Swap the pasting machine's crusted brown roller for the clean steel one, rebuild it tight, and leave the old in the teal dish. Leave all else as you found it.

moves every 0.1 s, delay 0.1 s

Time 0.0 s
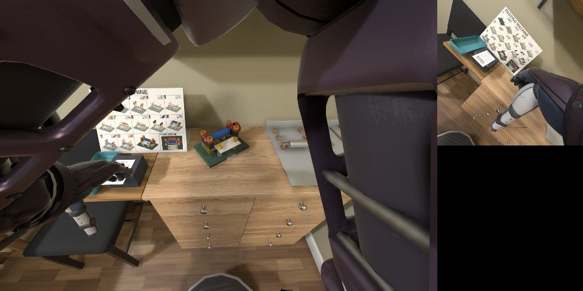C543 R446563284499600500483500599081t513490603i518589604m503590605r489590602l476588586e510490275

hold
R500500499499500500500
R499502496496502502500
R498505492491506506500e502501503
R496508486484511510500e504501505
R494508480476516513500e507502508
R491506475469522516500e509503512
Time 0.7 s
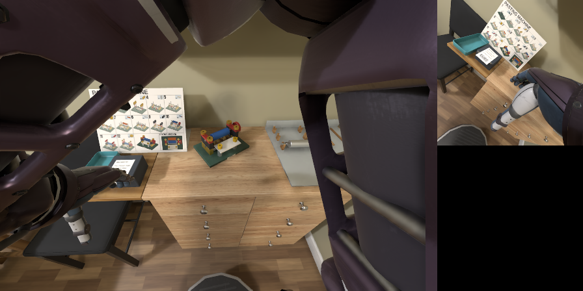C543 R445565280492599489491511599081t513490603i518589604m503590605r489590602l476588586e510490276

R487502472463529519500e511504515
R483495471458536520500e513505517
R478486472452542521500e515507519
R474476478446549520500e517509521
R471468490440555519500e518511523
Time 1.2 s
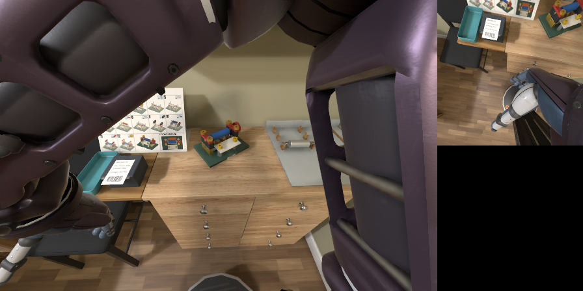C543 R436563265445566449524571567081t513490603i518589604m503590605r489590602l476588586e516492283

R470461507435560516500e519512524
R472459525431564513500e520514524
R478462544428565511500e521516524
R487470560425566509500
R498482574424567508500
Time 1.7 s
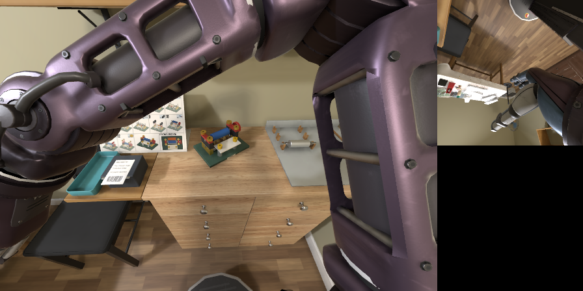C543 R421543273400507501505582442081t513490603i518589604m503590605r489590602l476588586e525497294

R510498580424566507500
R522513579427565506500
R533527573431562505500
R542537563436561505500
R548544551441559504500
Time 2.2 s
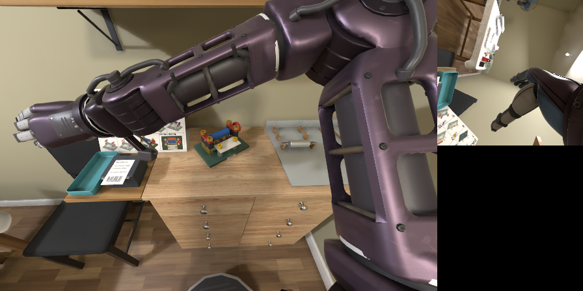C543 R429545312446552566417482447081t513490603i518589604m503590605r489590602l476588586e535506303

R550546537448555502500
R548544524455550500500
R545541514462545498500
R540535506469538496500
R533527500477530496500
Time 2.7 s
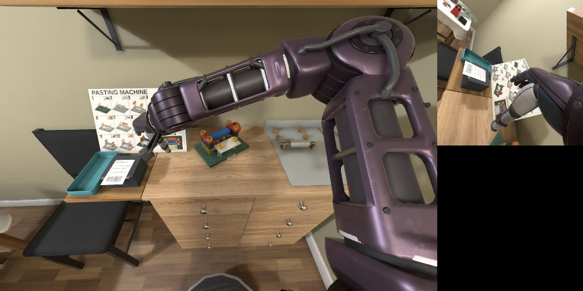C543 R454569329490596526419477554081t513490603i518589604m503590605r489590602l476588586e543515309

R525520498483523496500
R515512497489515497500
R507506498494508498500
hold
hold
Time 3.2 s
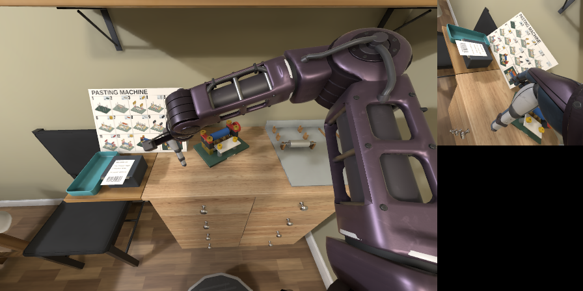C543 R466578328500600500443500582081t513490603i518589604m503590605r489590602l476588586e546518310

hold
hold
hold
R498499498
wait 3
Rm500499500
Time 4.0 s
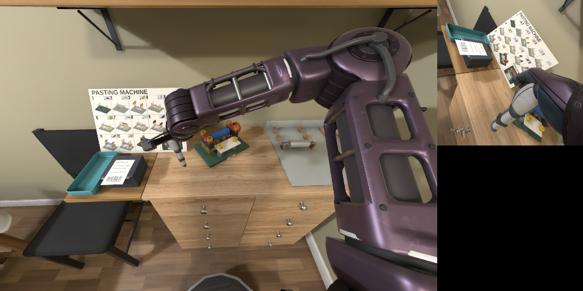C543 R466578328500600500443500582081t513490603i518589604m503590605r489590602l476588586e545517310

Ri498500500m500487500r500493501l500499501
Ri497500500m500460488r500468497l501483506
Ri496500500m501454471r501447475l505456499
Ri497500500m502466461r502456458l506448476
Rm502486470r501479462l504467460
Rm501496486l501491469
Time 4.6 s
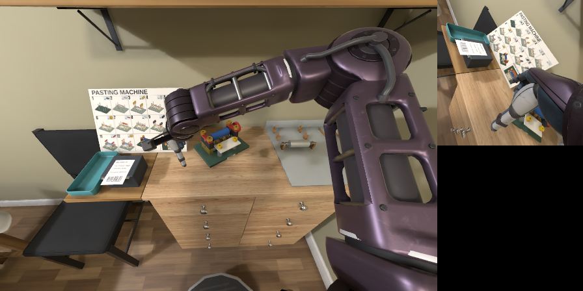C543 R466578328500600500443500582063t513490603i514589604m504540577r491537578l481543583e545517310

Rm500499495l500501485
hold
Rr500501497 B501497503
Rr500500498 B505487512
Rr500500498 B511473525
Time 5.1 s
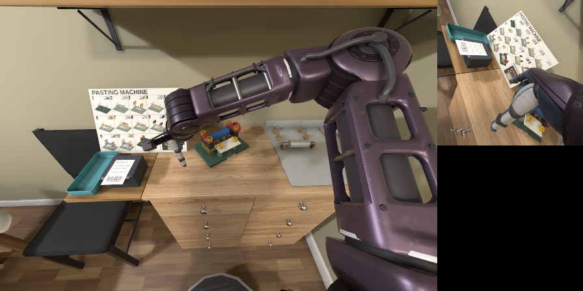C543 R466578328500600500443500582061t513489603i513588604m505536562r491533558l482533551e546518310

B516460537
B520452545
B523447548
B523446549
B521451546
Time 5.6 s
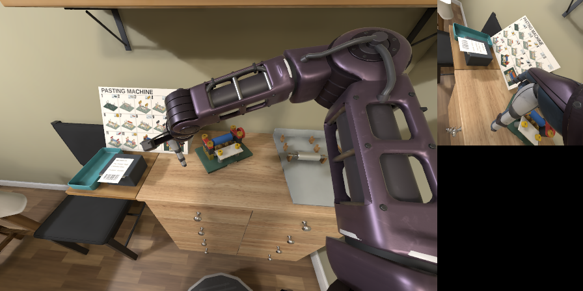C543 R466578328500600500443500582061t513489603i513588604m505536562r491533556l482533550e545517311

B517460539
B512471528
B506484515
hold
hold
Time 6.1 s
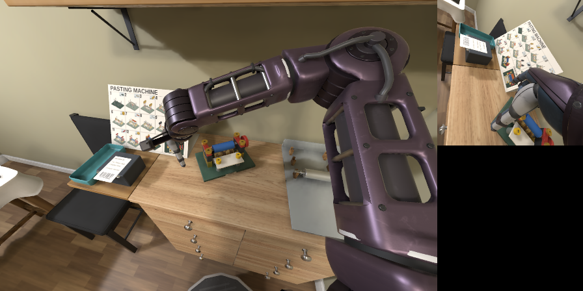C543 R465578328500600500443500582061t513489603i513588604m505536562r491533556l482533550e544517309

hold
hold
hold
hold
hold
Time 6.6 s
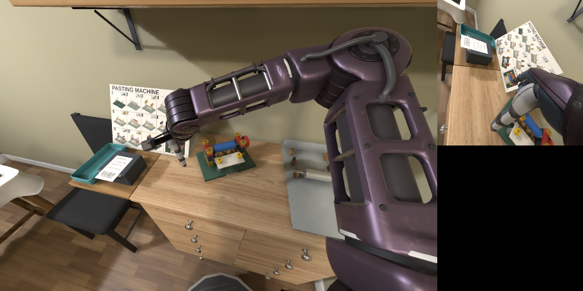C543 R466578328500600500443500582061t513489603i513588604m505536562r491533556l482533550e545517310

R499500499t500501500i500499500
R501501502500501500500t500512501i500488501
R505502507500503500500t500514501i500488501
R511504514500506500500t500514501i500489500
R517507521500509500500t500512500i500490500
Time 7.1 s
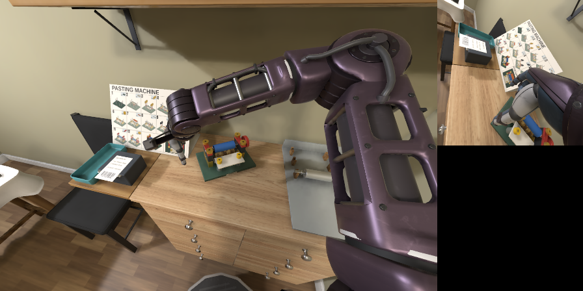C543 R467578329500600500445500583045t513499604i513577606m505536562r491533556l482533550e546518310

R523510529500512500500t500508500
R527511535501515500500t500514499i500488499m500500499r500500498l500500499
R530512538501516499500t500503500i500497500m500500501r500500499l501500500e513508501
R529513538501516499500t500502500i500498500m500500501
R525516532500515500500
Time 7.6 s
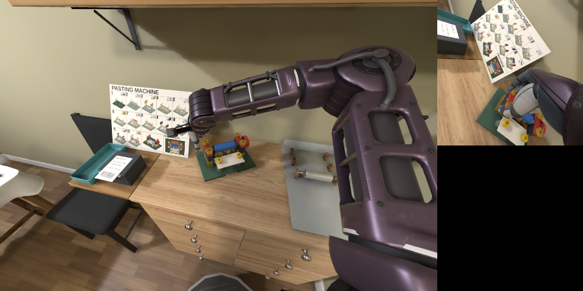C543 R479583344500600500464500593022t513516604i513563605m505536562r491533555l482533550e553522311

R519520525500512500500
R512522516501507500500
R506521508501503499500
R502516502
R500510500
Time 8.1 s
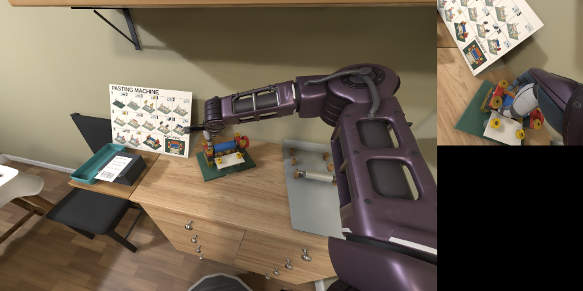C543 R488593356500600500480500598023t513515604i513564606m505536563r491533555l482533550e555529313

hold
hold
hold
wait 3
R499500498500496500500
R499502498500492501500
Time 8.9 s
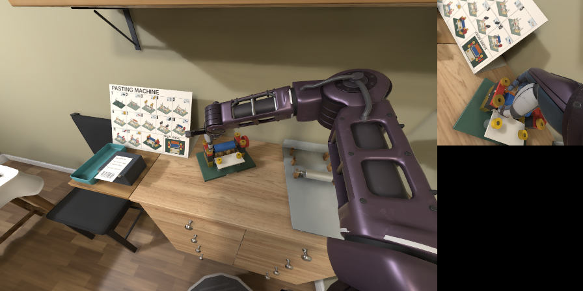C543 R488596357501600500480500598023t513515604i513564606m505536563r491533555l482533550e555531314

R498504498500489501500e507502499
R498507498500489501500
R498510498500492500500
R499513499
R499512499
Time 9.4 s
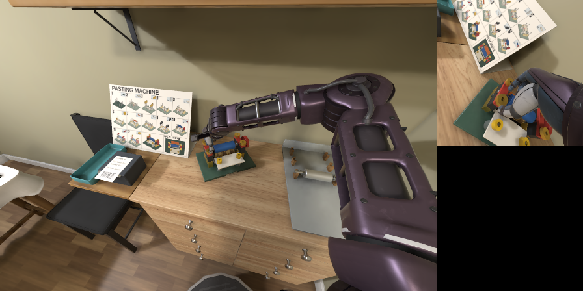C543 R488599356500600500465500594023t513515604i513564606m505536563r491533555l482533550e557533314

R499509499
hold
hold
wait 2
R499500499
R499501499
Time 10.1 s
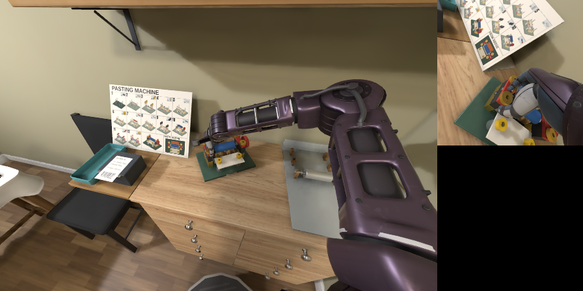C543 R488603356500600500465500594023t513515604i513564606m505536563r491533555l482533550e557535315

R499502499
R499502499
R499502499
R499502498
R500503498
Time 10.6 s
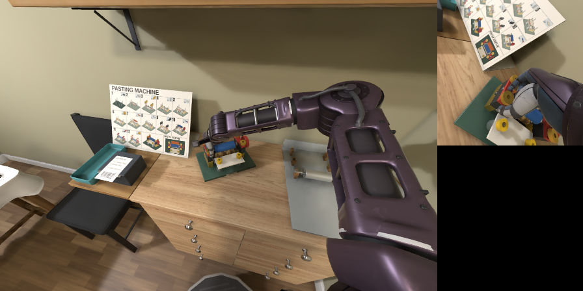C543 R488604356500600500465500594023t513515604i513564605m505536563r491533555l482533550e557536315

R499499499
hold
hold
hold
hold
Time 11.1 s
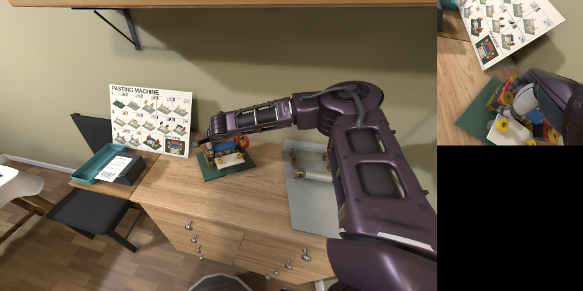C543 R488603356500600500465500594023t513515604i513564606m505536563r491533555l482533550e557536315

hold
R500500498
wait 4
Ri499500500
hold
hold
R499499500t500503500i500496500m500500499
R499498500t500509499i501490499m500500498r500501499l500500498
Rt501516497i502484497m500500497r500500497
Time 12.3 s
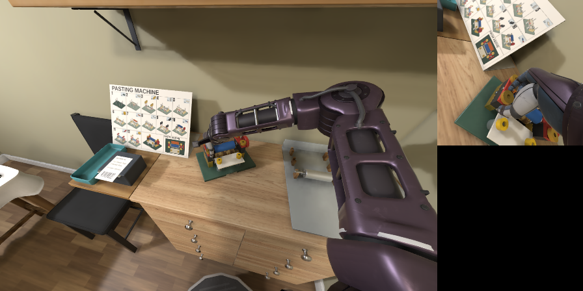C543 R488603356500600500465500594022t513515605i512564606m505536563r491533555l482533550e557536315

Rt502521494i503480494m500500497l500500498
Ri502482494m500500497r500500498l501500498
R499499499501497499500t502519495i502482494m500500497r500500498
R499499499501481499500t501515496i501485495r500500498l501500498
R500499499500463500500t501509498i501492498m500500497r500500498l500500498
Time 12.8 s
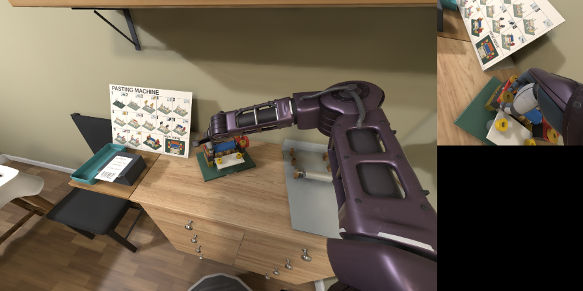C543 R488603356500600500463500593011t513522604i513556605m505536558r492534552l483533547e557536315

R500499499500455500500t500507499i501493499r500500498l500500498
R499498500501457501500t499508498i501491498m500500498r500500498l500500498
R498498500501462501500t499510497i502487496m500501498r500501498l500501498e510523501
R499498500501476501500t499513496i502486496
R499499499t499516495i503485495r500501499
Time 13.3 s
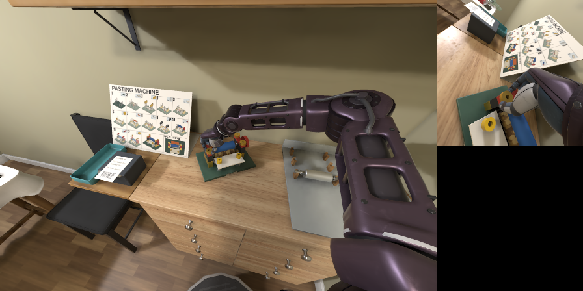C543 R488603356501600500414500551012t514522604i512556605m505537554r492534549l482533544e563541314

R499499499500498500500t499518494i503484494r500501499l500501499
Ri503483494
Rt499520494i502481494r500501499
Rt499519494i502482494
Rt499509498i501491498
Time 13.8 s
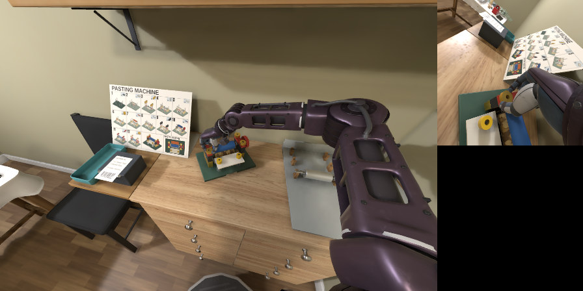C543 R488603356500600500410500543011t514523604i512555605m505537553r492535547l482535543e564544314

Rt501500500i501500500
Rt501498500i501502500r500499500
R499499499t500496500i501504500
Rt499493500i500508500m500499503r500499502l500499502
Rt499493500m500500505r500499505l500498504
Rm500500505l500499503
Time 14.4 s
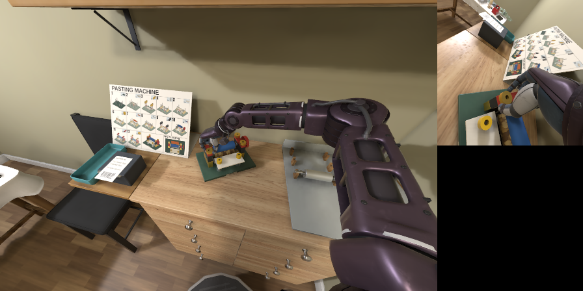C543 R488603356500600500410500543021t514516604i513562605m505537555r492534548l482534544e564543314

Rt499498500m500500505l501499505
Ri499501500m500500504r500500502
Rm500500503
Rr500500502
Rl500500501
Rr500500502
hold
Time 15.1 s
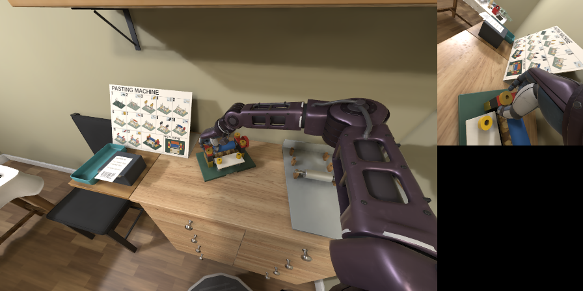C543 R488603356500600500410500543026t513513604i512565605m505537562r492533555l482533550e564543314

hold
R493500506
R487500513
R485500514
R486500511
R486500506t500508500
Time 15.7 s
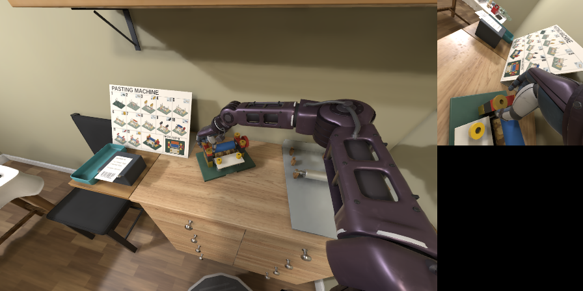C543 R484603360500600500410500543032t513507605i512565605m505537562r492533555l482533550e559545316

R484499501t501510500
R485499495t503511500
R488499490t506511500
R494499486t508507500
R500500484t508502500
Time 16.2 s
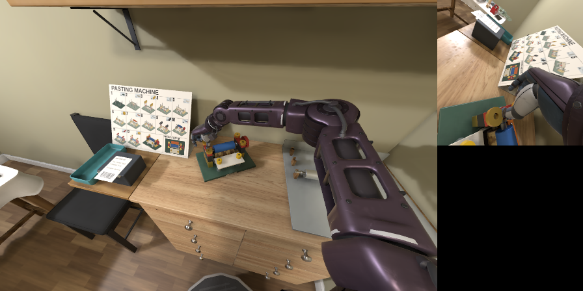C543 R479603361500600500409500542022t508517604i512565605m505537562r492533555l482533550e555545317

R506500486t507498500
R511500490t505494501
R513500495t503492501
R514501500t500489502
R512501505t496487502
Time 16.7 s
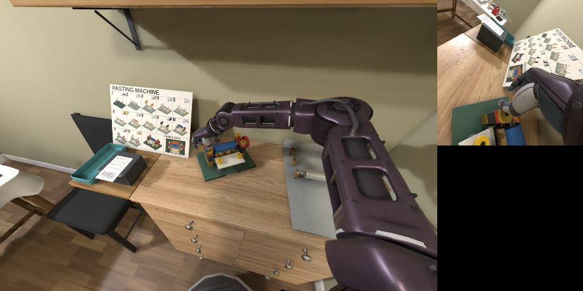C543 R481603357500600500409500543015t519523603i512565605m505537562r492533555l482533550e559544316

R510501509t493486501
R504501512t491489501
R498501513t490494500
R490500511t488501500
R486499506t489506499
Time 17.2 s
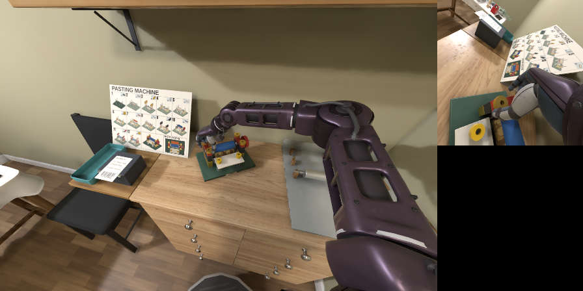C543 R484603361500600500410500543035t518503605i512565605m505537562r492533555l482533550e559546316

R485499501t492511499e488497503
R486499496t498512500
R490499491t503512500
R494499486t506510501
R500499485t509507501
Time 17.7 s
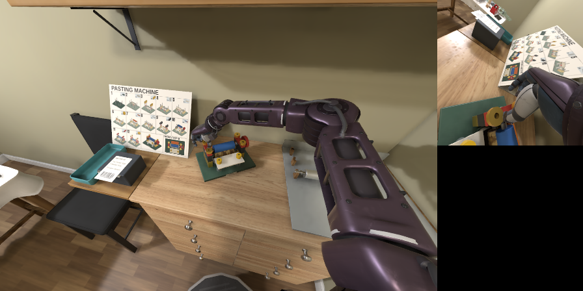C543 R479603361500600500409500542027t502511603i512565605m505537562r492533555l482533550e555545317

R505500485t511502501
R510501489t511496501
R513501493t510491502
R514501499t506486502
R514502504t501483502
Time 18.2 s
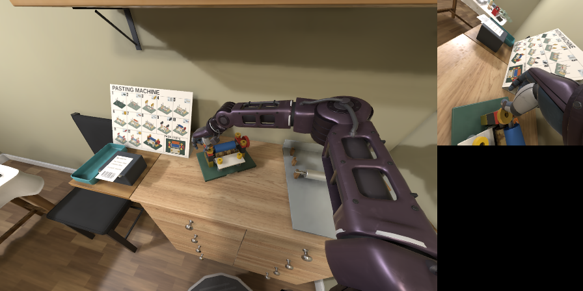C543 R481602357500600500409500542012t516527602i512565605m505537562r492533555l482533550e559543316

R510502510t496482502
R505501512t494484502
R498501513t491490501
R491500511t491498500
R486500506t490504500
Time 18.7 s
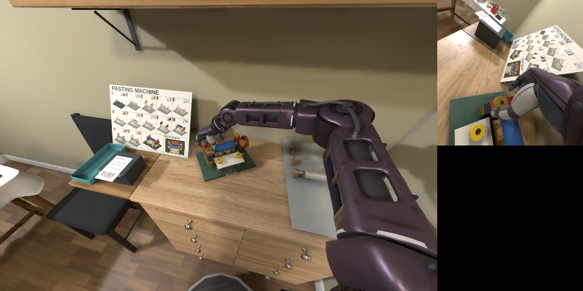C543 R484603361500600500410500543036t521502605i512565605m505537562r492533555l482533550e559545316

R485499500t491509500
R486499495t494514500e491495502
R488499491t501516500
R493499487t506516500
R498499485t511512501
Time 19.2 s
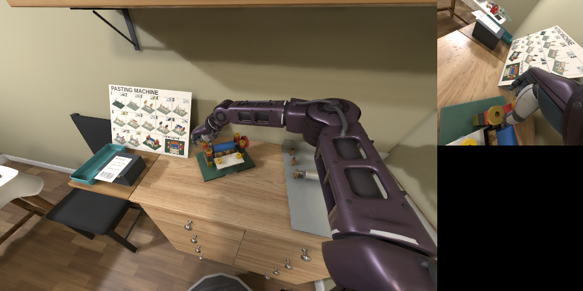C543 R479603361500600500409500542032t501507603i512565605m505537562r492533555l482533550e554545317

R505500485t513506501
R510501488t513499502
R514501493t510493502
R515502499t507488502
R513502505t502485502
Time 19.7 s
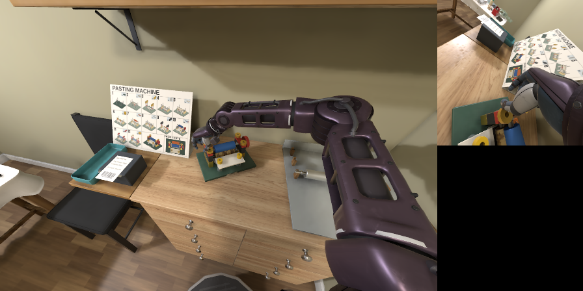C543 R481602357500600500409500542011t517527603i512565605m505537562r492533555l482533550e559543316

R510502509t496483502
R504501512t494483502
R499501513t490487501
R492501512t488495500
R487500508t489503500
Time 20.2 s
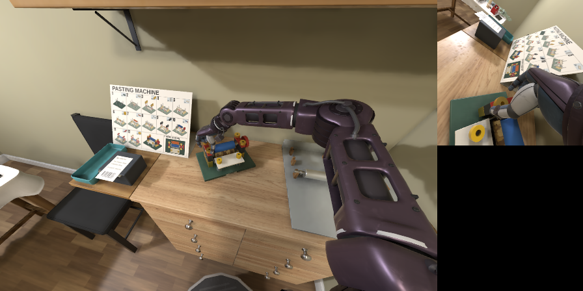C543 R484603361500600500410500543035t524504604i512565605m505537562r492533555l482533550e559545317

R485499502t488510500
R485500496t491514500
R488500490t499514500e496494500
R494500486t504511500e500492499
R501499485t508506500
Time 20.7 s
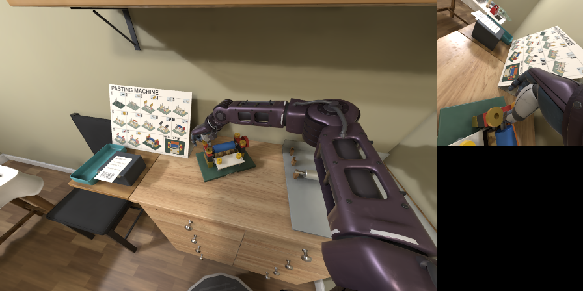C543 R479603361500600500409500542027t502512603i512565605m505537562r492533555l482533550e555545317

R507500486t508501501
R511500490t508495501
R515501494t505491502
R521501498t502487502
R524501500t497486502
